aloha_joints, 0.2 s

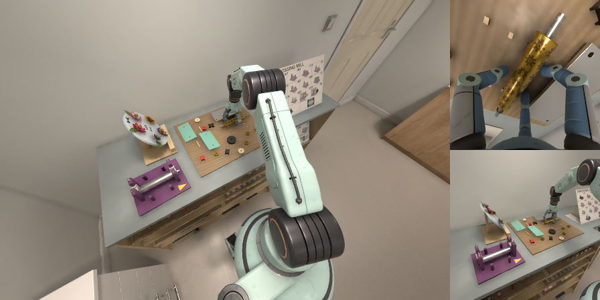R joints 17 58 61 2 56 -20, 619 -194 25, 1 0 -100, 100 4 1, 60, tips 0 -39 146, 33 19 146, -32 19 146. Torso joints 309. Base. Camera 33 176 691, 50 -27 -82, -47 -88 0
[0.298, 1.004, 1.067, 0.030, 0.973, -0.354, 0.42, 0.000, -0.039, 0.146, 0.033, 0.019, 0.146, -0.032, 0.019, 0.146, 0.309, 0.000, 0.000, 0.000]

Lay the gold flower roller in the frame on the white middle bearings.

[0.298, 1.003, 1.068, 0.031, 0.973, -0.354, 0.32, 0.000, -0.030, 0.147, 0.028, 0.016, 0.147, -0.027, 0.016, 0.147, 0.309, 0.000, 0.000, 0.000]
